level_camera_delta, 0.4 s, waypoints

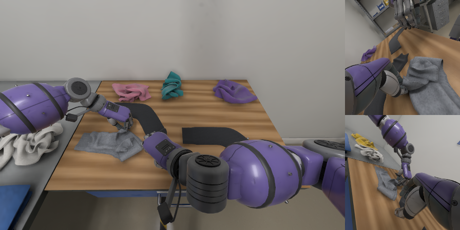R -59 399 175, -20 95 24, -62 -31 72, 35, tips 15 22 125, 21 71 125, 4 71 125, -13 72 121. L -198 475 321, 0 100 0, -100 0 -1, 0, tips 15 -38 125, 18 -50 125, 5 -49 126, -13 -47 122. Base. Head 0 50. Camera 1303, 0 77 64, 100 0 0

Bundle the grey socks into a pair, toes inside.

R500500500500500500501t500500500m500500500r500500500 L493479489500500500500t502475489i502514495m500509495r500500500 B500500500 E500499
